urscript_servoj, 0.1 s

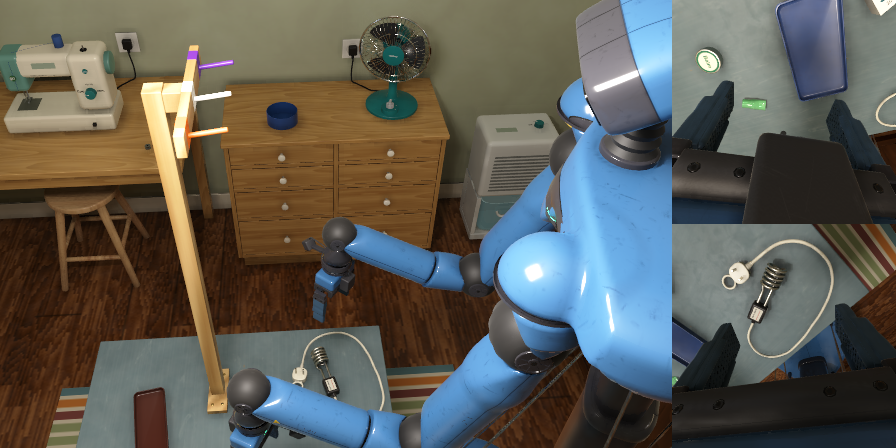R joints -18 15 96 2 -108 -153, 500 -71 220, 6 5 -100, -15 -99 -6, 94. L joints 16 12 101 0 -113 -16, 470 334 217, 1 0 -100, 0 -100 0, 94. Torso joints 746. Base. Camera 83 822 1402, 30 -66 -68, -91 -42 0
servoj([-0.3103, 0.2700, 1.6840, 0.0293, -1.8902, -2.6701]) # right
rq_move(0) # right
servoj([0.2854, 0.2099, 1.7589, -0.0036, -1.9735, -0.2863]) # left
rq_move(0) # left
set_torso([0.746])
set_base([0.000, 0.000, 0.0000])

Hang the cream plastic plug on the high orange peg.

servoj([-0.3099, 0.2733, 1.6901, 0.0294, -1.8983, -2.6704]) # right
servoj([0.2865, 0.2109, 1.7688, -0.0037, -1.9839, -0.2875]) # left
set_torso([0.721])
set_base([0.000, 0.000, 0.0001])
